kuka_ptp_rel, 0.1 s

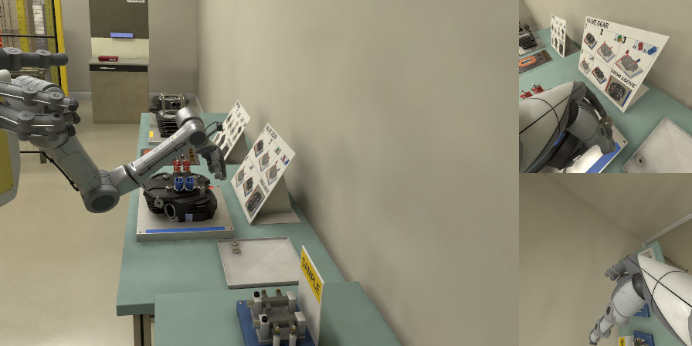R joints 75 70 -19 135 -120 90 -12, 528 -141 673, 67 74 -5, 66 -63 -40, 104, tips 9 -10 133, 25 112 135, 7 113 135, -11 113 131. L joints -8 32 51 110 16 -98 73, 293 771 196, 44 -10 -89, 24 -94 23, 12, tips 16 -31 122, 18 -70 124, 7 -47 75, -11 -44 67. Torso joints 831. Base. Camera 989 -608 790, -36 87 -35, 92 40 5

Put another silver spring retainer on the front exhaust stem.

L: PTP_REL {A1 -1.02, A2 1.00, A3 3.04, A4 -1.25, A5 2.43, A6 -0.39, A7 -1.38}
L: GRIP(8.7)
